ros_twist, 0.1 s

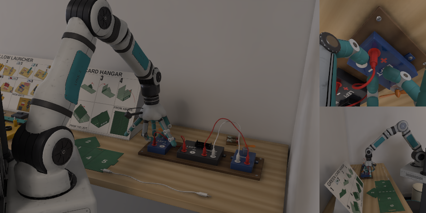R 483 333 65, 9 -5 -99, 82 57 4, 29, tips 0 -23 132, 113 -37 129, 14 18 132, -13 18 133, -112 -37 129. Base. Camera 42 -788 617, 36 87 -33, 93 -37 3

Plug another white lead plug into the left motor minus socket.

twist: {linear: {x: 0.002, y: 0.002, z: 0.136}, angular: {x: 0.31, y: -0.19, z: 0.09}}
gripper: {position: 0.047}
thumb: {thumb_x: 0.000, thumb_y: -0.032, thumb_z: 0.004}
index: {index_x: 0.000, index_y: 0.000, index_z: 0.000}
middle: {middle_x: 0.026, middle_y: 0.029, middle_z: -0.001}
ring: {ring_x: -0.015, ring_y: 0.027, ring_z: 0.009}
little: {little_x: 0.000, little_y: 0.000, little_z: 0.000}
cmd_vel: {linear: {x: 0.000, y: 0.000}, angular: {z: 0.00}}
